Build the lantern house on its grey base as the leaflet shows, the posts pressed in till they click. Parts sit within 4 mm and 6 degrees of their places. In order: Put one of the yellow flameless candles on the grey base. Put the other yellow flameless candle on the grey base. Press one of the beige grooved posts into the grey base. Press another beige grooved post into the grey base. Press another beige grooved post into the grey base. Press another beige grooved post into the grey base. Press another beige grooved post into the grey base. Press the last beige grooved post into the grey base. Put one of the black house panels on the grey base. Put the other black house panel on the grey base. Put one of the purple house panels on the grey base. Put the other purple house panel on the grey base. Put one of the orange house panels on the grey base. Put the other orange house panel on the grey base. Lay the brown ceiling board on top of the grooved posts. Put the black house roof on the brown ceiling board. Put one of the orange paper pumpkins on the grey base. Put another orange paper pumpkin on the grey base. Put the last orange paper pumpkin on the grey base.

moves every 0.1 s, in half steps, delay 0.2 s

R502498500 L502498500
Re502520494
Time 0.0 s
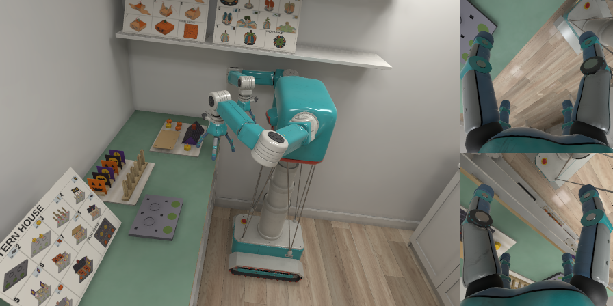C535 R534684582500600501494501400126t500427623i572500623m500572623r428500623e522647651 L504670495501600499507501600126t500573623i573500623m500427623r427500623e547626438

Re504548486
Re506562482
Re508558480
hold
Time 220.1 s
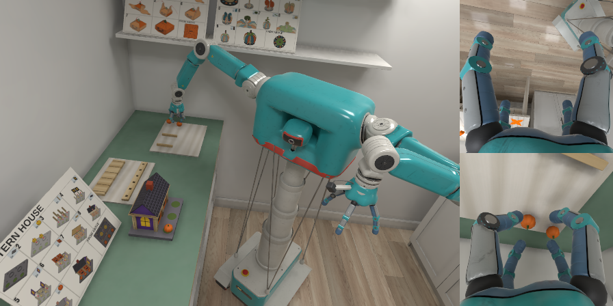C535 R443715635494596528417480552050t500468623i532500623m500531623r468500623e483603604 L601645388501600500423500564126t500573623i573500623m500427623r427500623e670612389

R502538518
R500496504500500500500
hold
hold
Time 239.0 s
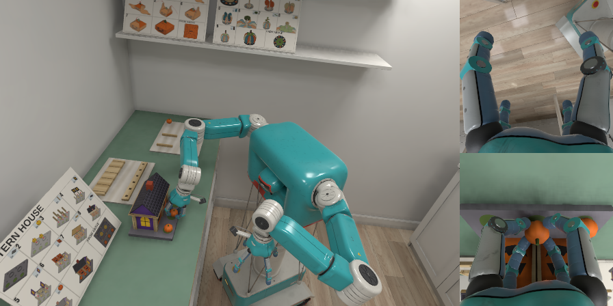C535 R466725454471596501430480432028t500480622i521500623m500521623r480500623e478670526 L544702386501600500455500589126t500573623i573500623m500427623r427500623e605672356

R502502502
hold
hold
hold
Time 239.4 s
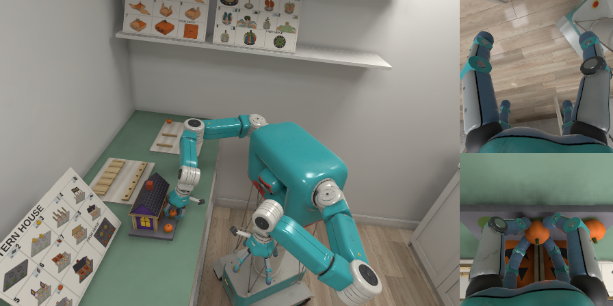C535 R466727455471596501430479432028t500480622i521500623m500521623r480500623e478671527 L544702386501600500455500589126t500573623i573500623m500427623r427500623e605672356

hold
hold
R502496500
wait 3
R502494498
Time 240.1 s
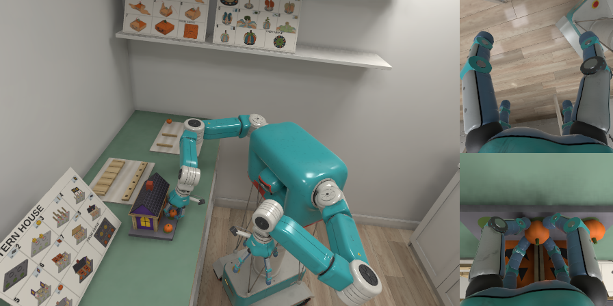C535 R466727455471596501430479432028t500480622i521500623m500521623r480500623e478671527 L544702386501600500455500589126t500573623i573500623m500427623r427500623e605672356

R502492496
R502494496
R502500496
hold
hold
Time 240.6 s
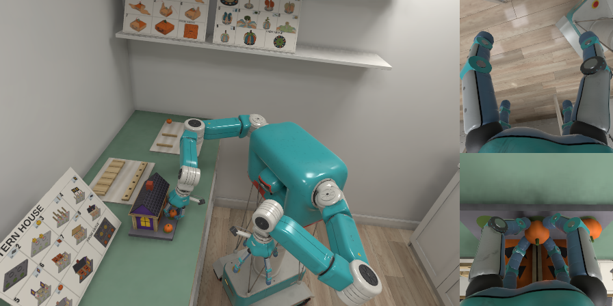C535 R466727454470596501430479432028t500480622i521500623m500522623r480500623e478671526 L544702386501600500455500589126t500573623i573500623m500427623r427500623e605672356

hold
Rt500505498i492500497m500491496r507500497
Rt500502499i497500499m500497499r503500499
Rt500499500i501500500m500501500r499500500
Rt500498500i502500500m500502500r498500500
Rt500497500i503500500m500503500r497500500
Rt500496500i504500500m500504500r496500500
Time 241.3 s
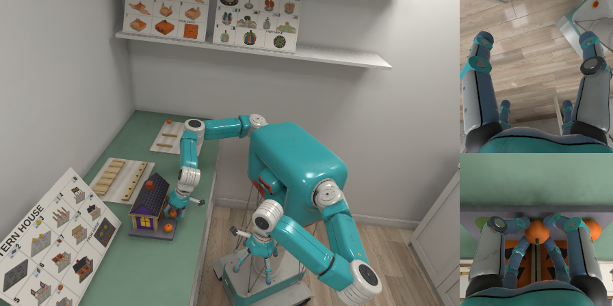C535 R466727454471596501430479432031t500479622i522500623m500523623r478500623e478671526 L544702386501600500455500589126t500573623i573500623m500427623r427500623e605672356

Rt500492500i508500500m500508500r491500500
Rt500492501
hold
Ri503500500
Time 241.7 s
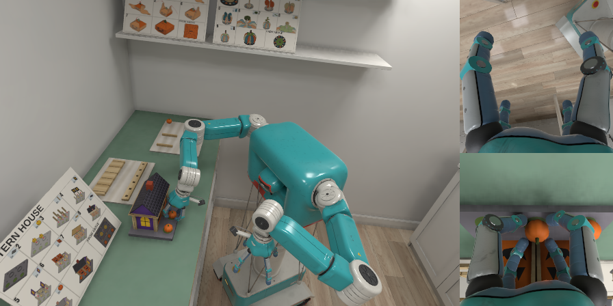C535 R466727454471596501430479432045t500471623i529500623m500530623r471500623e478671526 L544702386501600500455500589126t500573623i573500623m500427623r427500623e605672356

R502494500
R510478500
R518458500
R516434502
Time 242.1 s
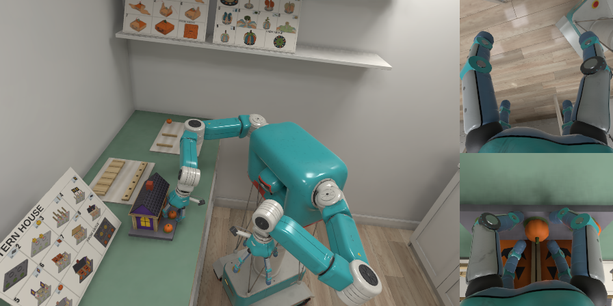C535 R467725454471596501430479432050t500469623i532500623m500532623r469500623e478670526 L544702386501600500455500589126t500573623i573500623m500427623r427500623e605672356

R512416502
R506404506502502500500
R500398512500504500500
R495400530500508498500
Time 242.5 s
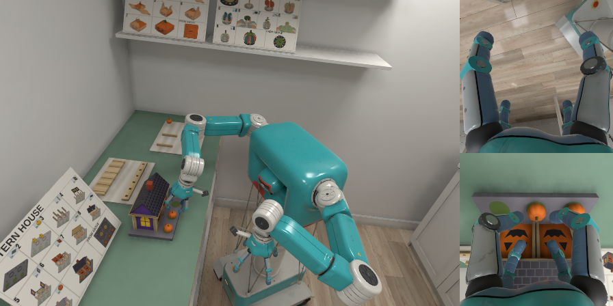C535 R469709454470596501429479432050t500469623i532500623m500532623r469500623e479661526 L544702386501600500455500589126t500573623i573500623m500427623r427500623e605672356

R489410552500512498500e497446540
R486436574498516496500e490452566
R482466592498520496500
R478492603498524496500
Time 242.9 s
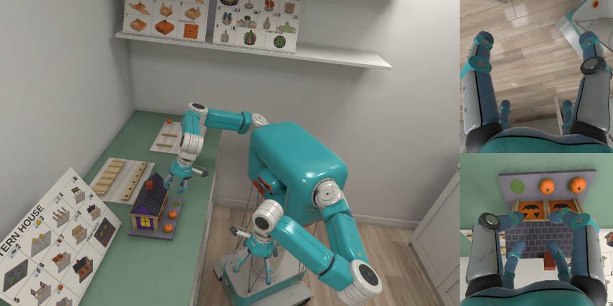C535 R467691464472596502424479439050t500469623i532500623m500532623r468500623e479650535 L544702386501600500455500589126t500573623i573500623m500427623r427500623e605672356

R478504603498526496500
R479510605498526496500
R479512605500524496500
R478512603500524496500
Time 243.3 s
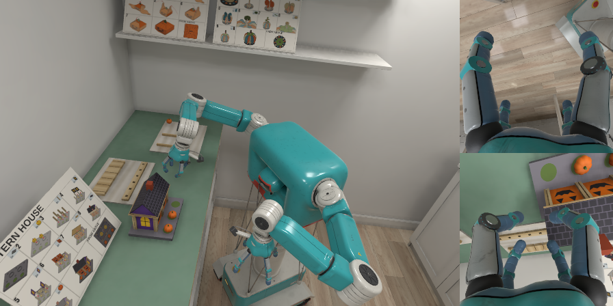C535 R462691486476597505413481454050t500469623i532500623m500532623r468500623e475650555 L544702386501600500455500589126t500573623i573500623m500427623r427500623e605672356

R478512603500526496500
R478510603500526498500
R479510605500524498500
R481512605500524498500e528500589
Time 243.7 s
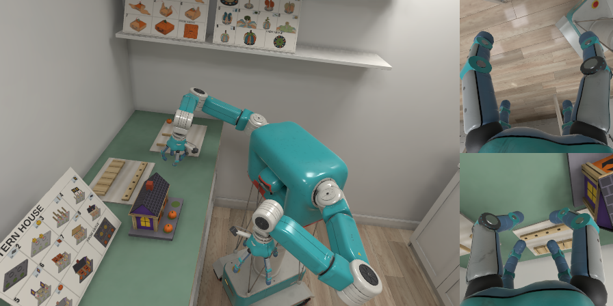C535 R457695508479597509406483471050t500469623i532500623m500532623r468500623e476652575 L544702386501600500455500589126t500573623i573500623m500427623r427500623e605672356

R480512603500526498500
R478510603500526498500
R478512603500524498500
R479512605502524498500
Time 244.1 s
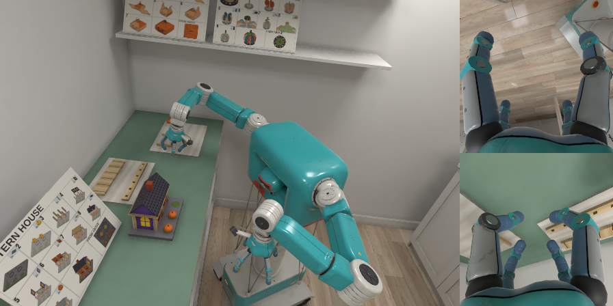C535 R452698531483598512402484489050t500469623i532500623m500532623r468500623e483653593 L544702386501600500455500589126t500573623i573500623m500427623r427500623e605672356

R479510605502524498500
R478510603502526498500
R478512603502526500500
R478512603502524500500
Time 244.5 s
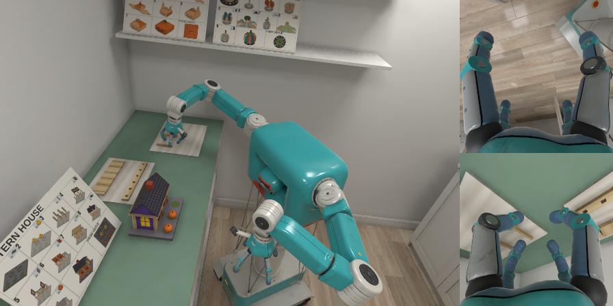C535 R448701553487598516401486507050t500469623i532500623m500532623r468500623e492654607 L544702386501600500455500589126t500573623i573500623m500427623r427500623e605672356

R478512603502524500500
R477512605502526500500
R478510603502526500500
R478510603502524500500
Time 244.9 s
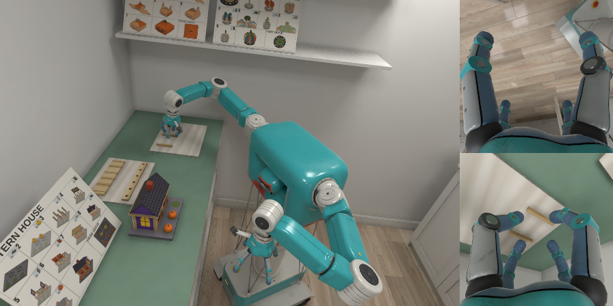C535 R443704575491598519404486526050t500469623i532500623m500532623r468500623e500653615 L544702386501600500455500589126t500573623i573500623m500427623r427500623e605672356

R478512603502524500500
R479512605504524502500
R478512603504524502500
R478512603504524502500
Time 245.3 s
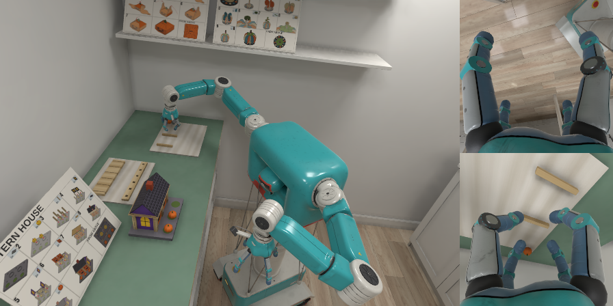C535 R438707598494597522411485542050t500469623i532500623m500532623r468500623e505653619 L544702386501600500455500589126t500573623i573500623m500427623r427500623e605672356

R478512603504526502500
R478512603504526502500
R478512603504524502500
R478512603504524502500
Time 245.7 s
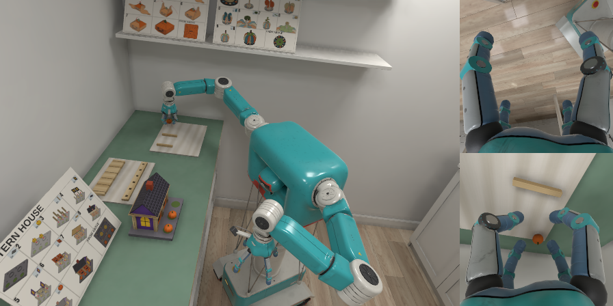C535 R433710620498597525420483558050t500469623i532500623m500532623r468500623e505655620 L544702386501600500455500589126t500573623i573500623m500427623r427500623e605672356

R478514601504524502500
R480522591504522502500
R484530576504518502500
R491536546504510502500e474518483
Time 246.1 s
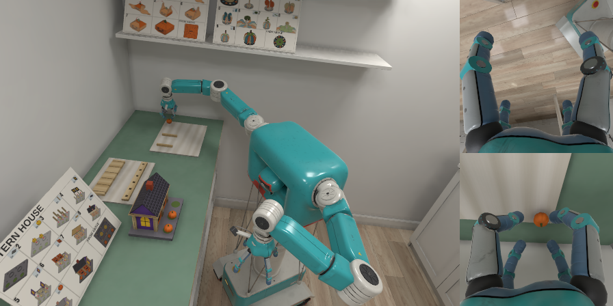C535 R428714641502596528432481571050t500469623i532500623m500532623r468500623e499660616 L544702386501600500455500589126t500573623i573500623m500427623r427500623e605672356

R496536516e490508492
R500520502e500504500
R502508500e502504502
hold
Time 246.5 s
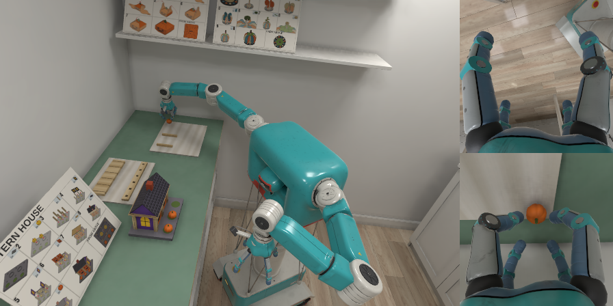C535 R427721647503596529435479573050t500469623i532500623m500532623r468500623e496663614 L544702386501600500455500589126t500573623i573500623m500427623r427500623e605672356

hold
R502514506t500505500i496500500m500496500r504500500
R502532510i495500500m500495500r505500500
R500540506t500505500m500495500
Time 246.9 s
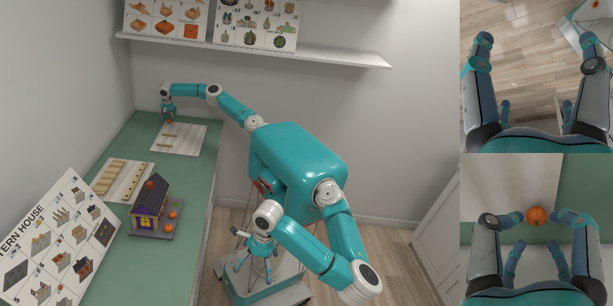C535 R427722648502596529435479573048t500470623i531500623m500531623r469500623e496664614 L544702386501600500455500589126t500573623i573500623m500427623r427500623e605672356

R500534502t500505500i495500500m500495500r505500500
R502518500t500505500i495500500m500495500r505500500
Rt500505500i495500500m500495500r505500500
Rt500505500i495500500m500495500r505500500
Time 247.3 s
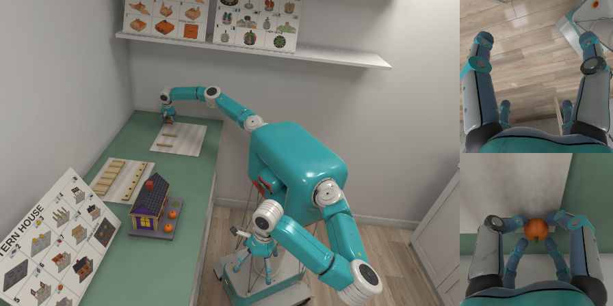C535 R427729648502596529435479573035t500477623i525500623m500525623r475500623e495666614 L544702386501600500455500589126t500573623i573500623m500427623r427500623e605672356

Rt500505500i495500500m500495500r505500500
Rt500499500i500500499m500500499r505500500
R500496502t500503499i496500499m500495498r504500499
R500480502t500507496i489500495m500488495r510500495
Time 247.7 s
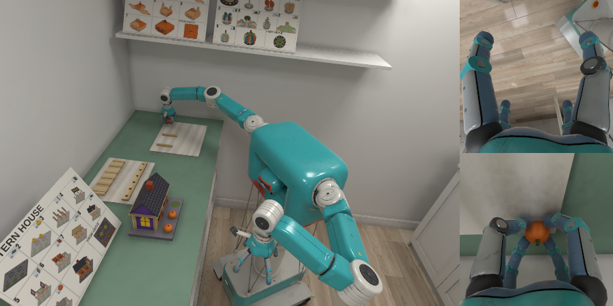C535 R427729648502596529435479573030t500480624i523500624m500523624r479500624e495666614 L544702386501600500455500589126t500573623i573500623m500427623r427500623e605672356

R502458494t500512495i483500493m500483493r515500493
R509448466498492500500t500512494i482500492m500482492r516500492
R518454436496482498500r515500493
R524466411496476498500
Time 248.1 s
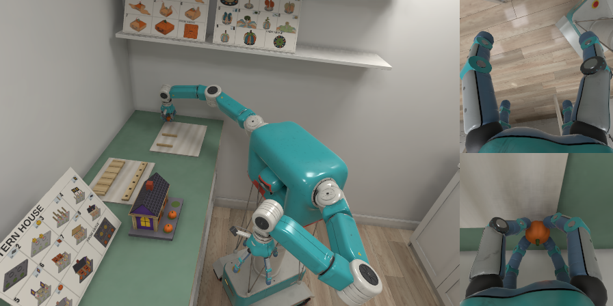C535 R428723645502596529433480572027t500481623i521500623m500521623r480500623e497663615 L544702386501600500455500589126t500573623i573500623m500427623r427500623e605672356

R526476399496474498500
R527482393494474498500
R527482393494474498500
R527482393496472498500
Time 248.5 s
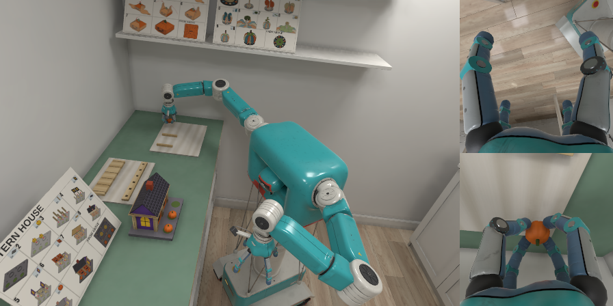C535 R433718625498597526421483559027t500481623i521500623m500521623r480500623e505656620 L544702386501600500455500589126t500573623i573500623m500427623r427500623e605672356

R527482395496472498500
R527482395496472498500
R527484393496472498500
R527484393496472500500
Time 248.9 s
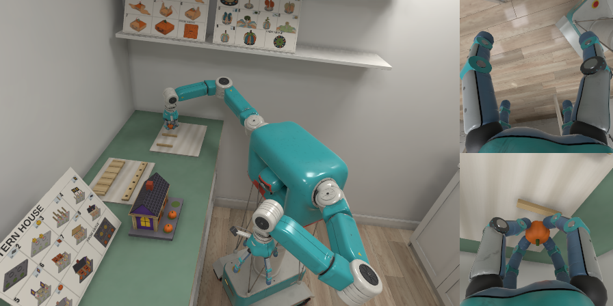C535 R438714602494597522410485541027t500481623i521500623m500521623r480500623e507654620 L544702386501600500455501589126t500573623i573500623m500427623r427500623e605672356

R527482393496472500500
R527482395496472500500
R527484395498472500500e467500475
R527484393498472500500
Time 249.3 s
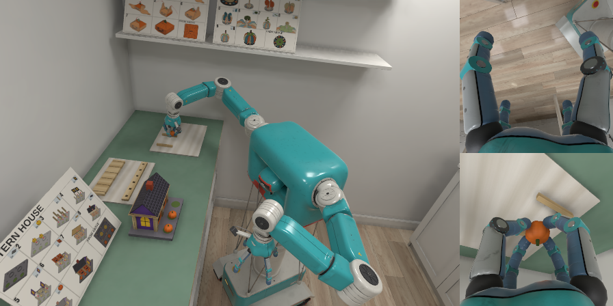C535 R444711579489598518404485522027t500481623i521500623m500521623r480500623e503655618 L544702386501600500455500589126t500573623i573500623m500427623r427500623e605672356

R527482395498472500500
R527484395498472500500
R527482393498472502500
R527482393498472502500
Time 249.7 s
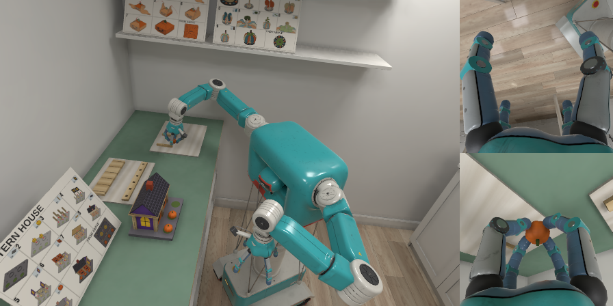C535 R450708555486598515401485501027t500481623i521500623m500521623r480500623e494655610 L544702386501600500455501589126t500573623i573500623m500427623r427500623e605672356

R527482395500472502500e452500435
R527484395500472502500t500511495m501484493e454496429
R527484395500472502500
R527482395500472502500
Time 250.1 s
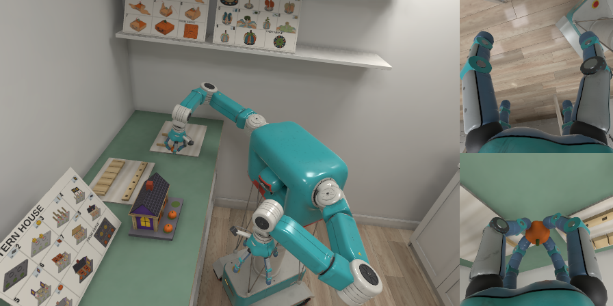C535 R455705532481598511403484481027t500481623i521500623m500521623r480500623e484656596 L544702386501600500455500589126t500573623i573500623m500427623r427500623e605672356

R527482393500472502500
R525482393500472504500
R527484395500472504500
R527482395500472504500
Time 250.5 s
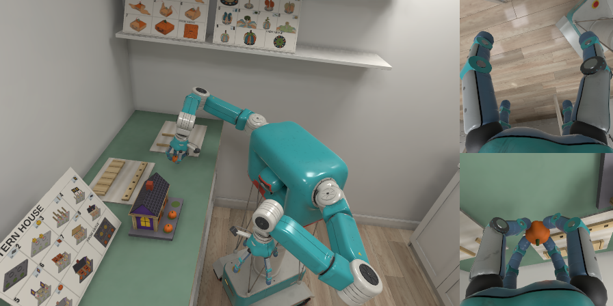C535 R461702509478597508410482461027t500481623i521500623m500521623r480500623e476656577 L544702386501600500455500589126t500573623i573500623m500427623r427500623e605672356

R527482395502472504500m501484493
R527488393502472504500m501484493
R528500397502474506500m501484493
R524532413500478506500m501484493r515499492
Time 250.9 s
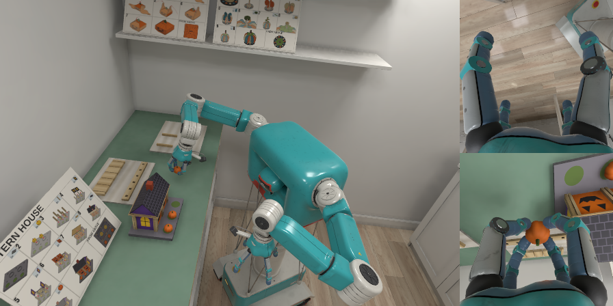C535 R466699486474596504420481443027t500481623i521500623m500521623r480500623e474655556 L544702386501600500455501589126t500573623i573500623m500427623r427500623e605672356

R518566434500482504500m501484493
R509588462500488502500m501484493
R504592484m502484493r515499493
R502574498m502484493
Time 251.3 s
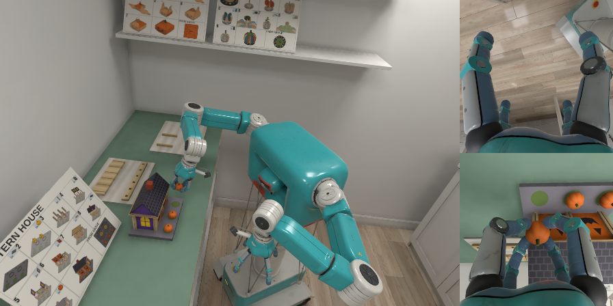C535 R470711471471596501429479432027t500481623i521500623m500521623r481500622e474662542 L544702386501600500455500589126t500573623i573500623m500427623r427500623e605672356

R502550500i483499492m502484493r515499493
R504526500i483499492m502484493r515499493
Ri483499492m502484493r515499493
Ri483499492m502484493r515499493
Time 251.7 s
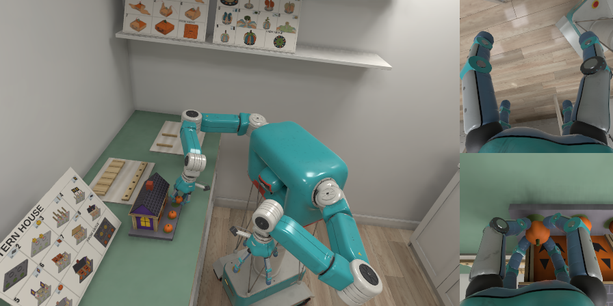C535 R470724471471596501430479432027t500481623i521500623m500521623r481500622e473668542 L544702386501600500455500589126t500573623i573500623m500427623r427500623e605672356

Ri483499492m502484493r515499493
R498496504i483499492m502484493r515499493
R488502508i483499492m502484493r515499493
R482508512i483499492m502484493r514499493
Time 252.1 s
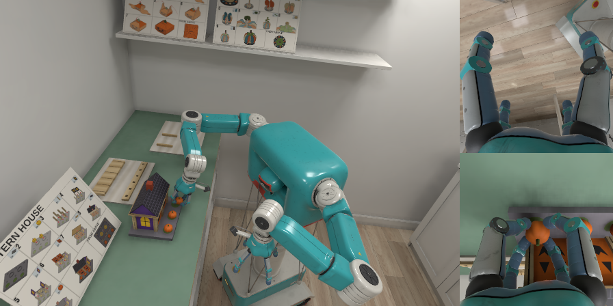C535 R470724471470596501430479432027t500481623i521500623m500521623r481500622e473668542 L544702386501600500455500589126t500573623i573500623m500427623r427500623e605672356

R486512510i483499492m502484493r514499493
R496512504i483499492m502484493r514499493
R500506500i483499492m502484493r515499493
Ri483499492m502484493r515499493
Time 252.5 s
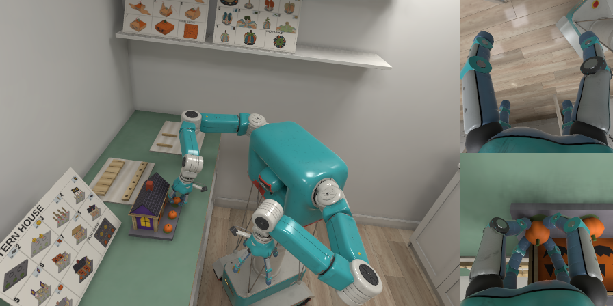C535 R467727473471596501429479432027t500481623i521500623m500521623r480500622e473670544 L544702386501600500455500589126t500573623i573500623m500427623r427500623e605672356

Ri483499492m502484493r515499493
Ri483499492m502484493r515499493
Rt500508496i487499494m502488495r511499495
Rt500503499i495500499m501496499r504500499
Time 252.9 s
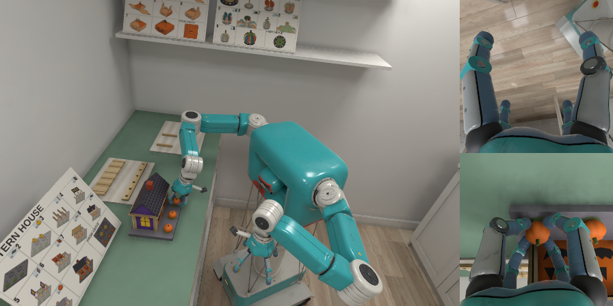C535 R467727473471596501430479432027t500481623i521500623m500521623r481500622e473670544 L544702386501600500455500589126t500573623i573500623m500427623r427500623e605672356

Rt500499500i501500500m500501500r499500500
Rt500498500i502500500m500502500r498500500
Rt500497500i503500500m500503500r497500500
Rt500496500i504500500m500504500r496500500
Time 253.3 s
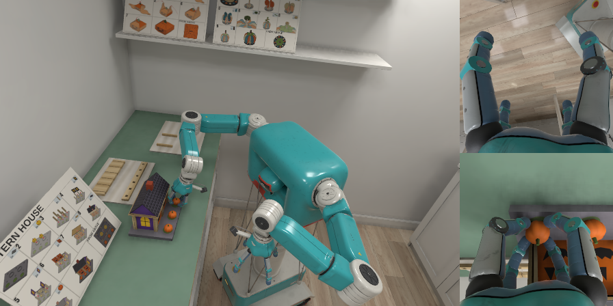C535 R467727473471596501430479432031t500479623i523500623m500523623r479500623e473670544 L544702386501600500455500589126t500573623i573500623m500427623r427500623e605672356

Rt500490500i508500500m500509500r491500500
Rm500507500
hold
Rr497500500
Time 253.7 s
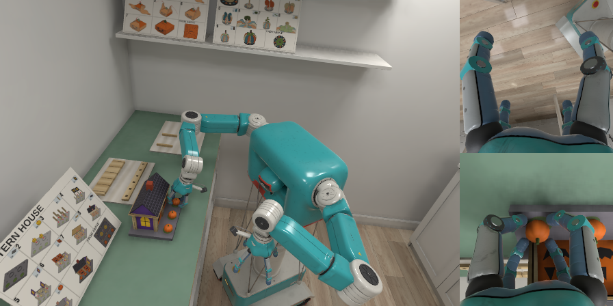C535 R467727473471596501430479432046t500471623i529500623m500530623r472500623e473670544 L544702386501600500455500589126t500573623i573500623m500427623r427500623e605672356

R502494502
R510480500
R516462500
R520444500500500498500
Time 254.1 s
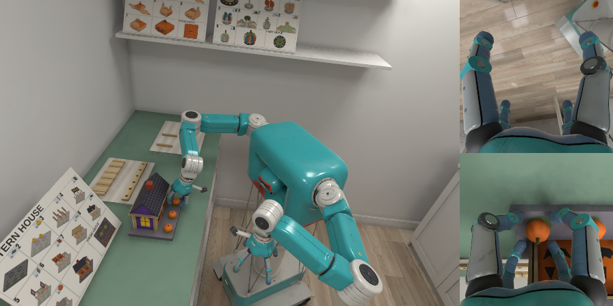C535 R467726473471596501430479432050t500469623i532500623m500532623r469500623e473669544 L544702386501600500455500589126t500573623i573500623m500427623r427500623e605672356

R520432500502500496500
R534422491500500488500
R548420485500500480500
R556420483499500476500
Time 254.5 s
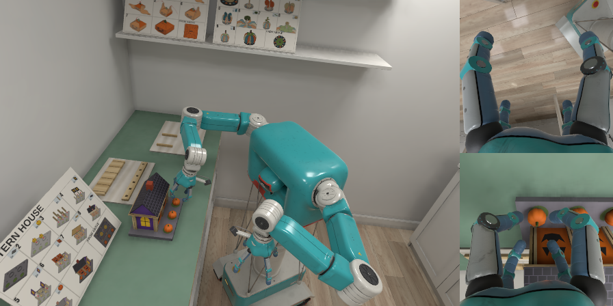C535 R473712472475597501429482432050t500468623i532500623m500532623r469500623e474662542 L544702386501600500455500589126t500573623i573500623m500427623r427500623e605672356

R558422483499500476500
R558428483499500476500e513466478
R552438485499500478500e516458482
R536472489500500484500e510472492
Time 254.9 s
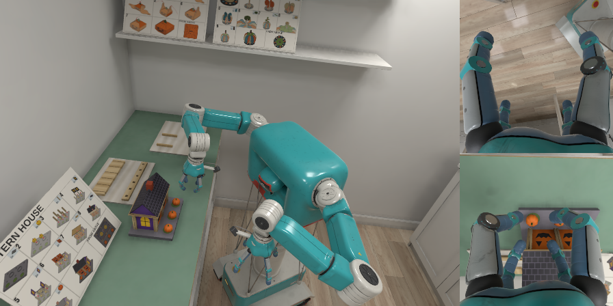C535 R485696468492600500426494432050t500468623i532500623m500532623r469500623e476655538 L544702386501600500455500589126t500573623i573500623m500427623r427500623e605672356

R520506496500500492500e502494500
R508514500
R502504500
hold
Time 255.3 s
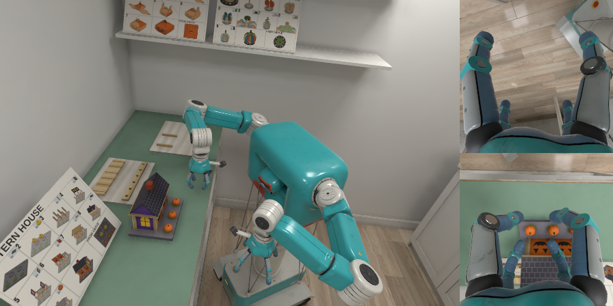C535 R490695466500600500426500432050t500468623i532500623m500532623r469500623e477652536 L544702386501600500455500589126t500573623i573500623m500427623r427500623e605672356

hold
R488508504500500504500
R474522509500500510500
R460536515500500518500
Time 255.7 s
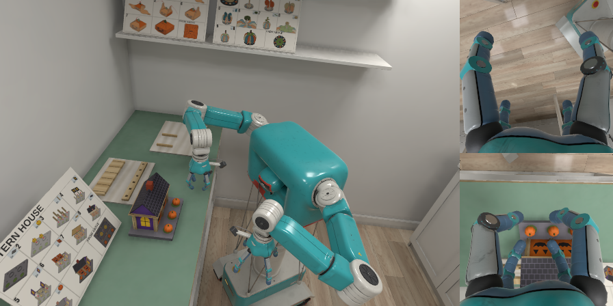C535 R489695466499600500426499433050t500468623i532500623m500532623r469500623e477652537 L544702386501600500455500589126t500573623i573500623m500427623r427500623e605672356

R450544517501500524500
R442550519501500528500
R441554521501502528500
R452556517501502522500
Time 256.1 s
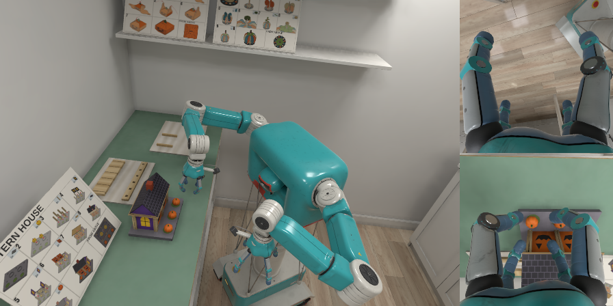C535 R478705470483598501427488432050t500468623i532500623m500532623r469500623e476655540 L544702386501600500455500589126t500573623i573500623m500427623r427500623e605672356

R466556511500500516500
R484548506
R496534502
R502516500
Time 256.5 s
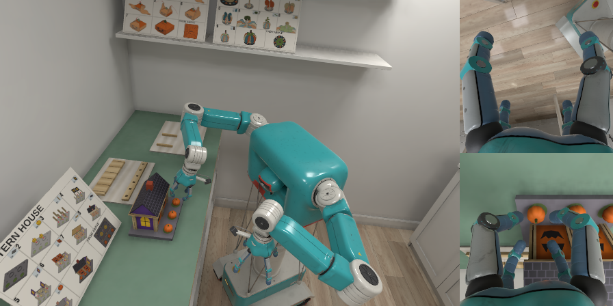C535 R470717472471596501429480433050t500468623i532500623m500532623r469500623e474660543 L544702386501600500455500589126t500573623i573500623m500427623r427500623e605672356

hold
R502498502
hold
R500500502t500504500i495500500m500495500r503500500
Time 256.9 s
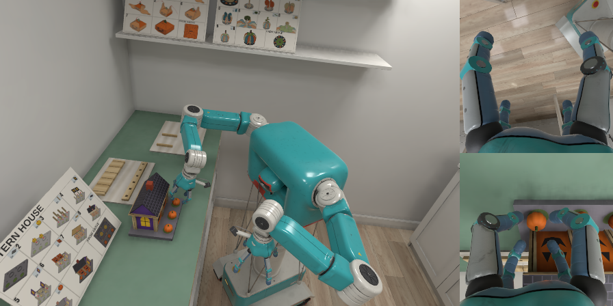C535 R470719472471596501429479433050t500468623i532500623m500532623r469500623e474662543 L544702386501600500455500589126t500573623i573500623m500427623r427500623e605672356

R496508500t500505500r504500500
R490518500t500505500i495500500m500495500r504500500
R486526500t500505500i494500500m500494500r504500500
R486526502t500505500i495500500m500495500r504500500
